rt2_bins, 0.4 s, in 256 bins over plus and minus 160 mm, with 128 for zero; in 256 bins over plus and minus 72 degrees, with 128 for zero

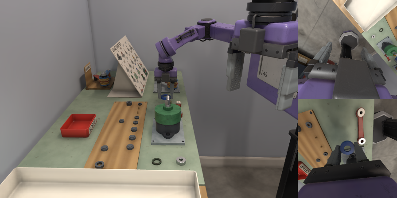R 420 -301 87, 0 0 -100, -97 24 0, 43. L 374 282 333, 0 0 -100, 38 -92 0, 94. Base. Camera 616 648 500, -11 -91 -41, -99 14 -3

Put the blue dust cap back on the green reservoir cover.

0 138 193 178 128 128 147 164 128 128 128 128 128 128 0 128 128 128
